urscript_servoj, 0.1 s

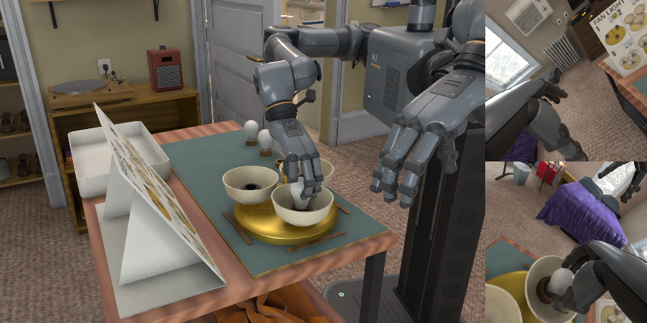R joints 96 12 -75 84 104 -52 -16, 425 286 125, 0 0 -100, -21 98 0, 52, tips 17 12 124, 27 81 125, 6 81 125, -13 40 66. L joints -24 67 65 121 75 -100 21, 352 571 278, 0 0 -100, -94 -35 0, 96, tips 17 13 122, 29 -106 123, 6 -107 125, -18 -107 121. Torso joints 574. Camera 630 1012 518, -11 -90 -41, -99 13 -3
servoj([1.6833, 0.2126, -1.3126, 1.4584, 1.8200, -0.9001, -0.2710]) # right
rq_move(116) # right
set_thumb([0.017, 0.012, 0.124]) # right
set_index([0.027, 0.081, 0.125]) # right
set_middle([0.006, 0.081, 0.125]) # right
set_ring([-0.013, 0.040, 0.066]) # right
servoj([-0.4177, 1.1747, 1.1291, 2.1082, 1.3091, -1.7531, 0.3644]) # left
rq_move(0) # left
set_thumb([0.017, 0.013, 0.122]) # left
set_index([0.029, -0.106, 0.123]) # left
set_middle([0.006, -0.107, 0.125]) # left
set_ring([-0.018, -0.107, 0.121]) # left
set_torso([0.574])

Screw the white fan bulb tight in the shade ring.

servoj([1.6446, 0.0497, -1.1630, 1.1552, 1.9963, -1.2078, -0.8463]) # right
rq_move(115) # right
set_index([0.026, 0.081, 0.125]) # right
set_ring([-0.013, 0.040, 0.067]) # right
servoj([-0.4084, 1.1748, 1.1282, 2.1045, 1.3079, -1.7609, 0.3619]) # left
set_torso([0.573])
